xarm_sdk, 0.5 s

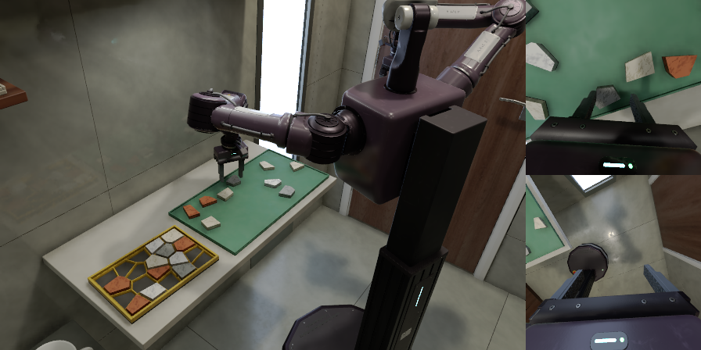R 355 -367 311, 0 0 -100, 0 -100 0, 110. L 507 223 48, 0 1 -100, 15 99 0, 61. Base. Camera -572 862 908, 67 -48 -56, -56 -82 3
right.set_servo_cartesian([355.1, -367.0, 311.3, -179.9, 0.1, 0.0])
right.set_gripper_position(850)
left.set_servo_cartesian([506.8, 223.2, 47.9, 179.7, -0.1, 171.3])
left.set_gripper_position(471)
base.move(0.0, 0.0, 0.0)

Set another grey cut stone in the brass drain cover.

right.set_servo_cartesian([354.7, -366.1, 312.7, -179.9, 0.0, 0.0])
left.set_servo_cartesian([512.4, 211.2, 46.2, 179.7, 0.0, 170.2])
